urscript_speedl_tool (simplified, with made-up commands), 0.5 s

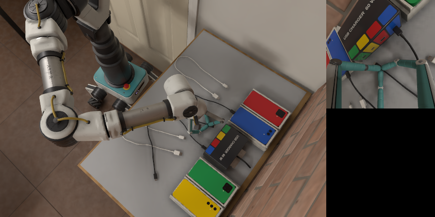R 131 969 292, 44 88 -17, -83 47 31, 3, tips 0 -6 168, 8 4 168, -8 4 168. Camera 955, -6 93 36, 100 6 0

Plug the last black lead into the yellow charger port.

speedl(in_tool([0.000, -0.001, -0.001, 0.00, 0.00, 0.00]), a=5)
rq_move(255)
set_thumb([0.000, 0.014, -0.010])
set_index([-0.016, -0.008, -0.012])
set_middle([0.018, -0.010, -0.011])
